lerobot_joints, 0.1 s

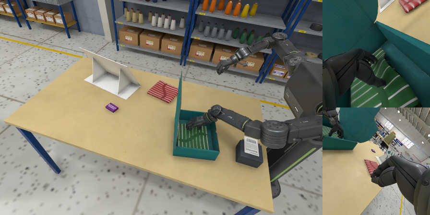R joints 51 95 -61 128 61 -28 31, 466 -320 204, 29 11 -95, 89 32 31, 0, tips 11 34 104, 18 41 105, 3 41 105, -11 42 102, -23 44 92. L joints 83 20 -111 77 46 -52 81, 632 67 41, 3 0 -100, -100 0 -3, 60, tips 10 -6 106, 17 -78 106, 4 -78 105, -11 -75 102, -23 -76 91. Torso joints 721. Base. Camera 835 764 906, 1 -70 -72, -99 -9 7
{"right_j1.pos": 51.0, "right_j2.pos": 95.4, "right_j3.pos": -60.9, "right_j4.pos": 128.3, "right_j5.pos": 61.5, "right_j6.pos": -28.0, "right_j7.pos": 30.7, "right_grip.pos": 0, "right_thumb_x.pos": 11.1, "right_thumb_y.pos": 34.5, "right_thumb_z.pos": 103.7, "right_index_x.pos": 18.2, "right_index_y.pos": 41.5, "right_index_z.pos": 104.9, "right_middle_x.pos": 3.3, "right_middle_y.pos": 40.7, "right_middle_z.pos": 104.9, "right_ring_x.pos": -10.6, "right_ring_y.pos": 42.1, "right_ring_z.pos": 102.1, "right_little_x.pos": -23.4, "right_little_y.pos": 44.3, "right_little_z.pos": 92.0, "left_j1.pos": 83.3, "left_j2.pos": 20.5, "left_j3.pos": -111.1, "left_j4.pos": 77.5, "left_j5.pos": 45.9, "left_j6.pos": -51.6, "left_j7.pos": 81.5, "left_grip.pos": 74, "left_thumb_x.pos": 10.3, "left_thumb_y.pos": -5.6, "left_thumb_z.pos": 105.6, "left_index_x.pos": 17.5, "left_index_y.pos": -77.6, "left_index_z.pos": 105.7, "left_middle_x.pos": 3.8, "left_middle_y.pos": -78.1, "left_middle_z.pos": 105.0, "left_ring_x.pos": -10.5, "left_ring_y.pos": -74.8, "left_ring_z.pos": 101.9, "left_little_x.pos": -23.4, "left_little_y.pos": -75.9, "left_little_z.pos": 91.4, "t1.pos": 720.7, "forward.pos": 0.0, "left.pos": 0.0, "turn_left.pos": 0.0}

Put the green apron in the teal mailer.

{"right_j1.pos": 51.0, "right_j2.pos": 95.4, "right_j3.pos": -60.9, "right_j4.pos": 128.3, "right_j5.pos": 61.5, "right_j6.pos": -28.0, "right_j7.pos": 30.7, "right_grip.pos": 0, "right_thumb_x.pos": 10.4, "right_thumb_y.pos": 37.6, "right_thumb_z.pos": 102.7, "right_index_x.pos": 17.8, "right_index_y.pos": 38.9, "right_index_z.pos": 103.9, "right_middle_x.pos": 4.1, "right_middle_y.pos": 39.3, "right_middle_z.pos": 104.2, "right_ring_x.pos": -10.6, "right_ring_y.pos": 42.8, "right_ring_z.pos": 102.1, "right_little_x.pos": -23.4, "right_little_y.pos": 44.2, "right_little_z.pos": 92.0, "left_j1.pos": 83.3, "left_j2.pos": 20.5, "left_j3.pos": -111.1, "left_j4.pos": 77.6, "left_j5.pos": 45.8, "left_j6.pos": -51.6, "left_j7.pos": 81.6, "left_grip.pos": 56, "left_thumb_x.pos": 10.8, "left_thumb_y.pos": -13.6, "left_thumb_z.pos": 105.6, "left_index_x.pos": 17.5, "left_index_y.pos": -72.6, "left_index_z.pos": 106.7, "left_middle_x.pos": 3.8, "left_middle_y.pos": -75.1, "left_middle_z.pos": 105.0, "left_ring_x.pos": -10.6, "left_ring_y.pos": -74.6, "left_ring_z.pos": 101.9, "left_little_x.pos": -23.4, "left_little_y.pos": -76.0, "left_little_z.pos": 91.7, "t1.pos": 720.8, "forward.pos": -0.1, "left.pos": 0.0, "turn_left.pos": 0.0}
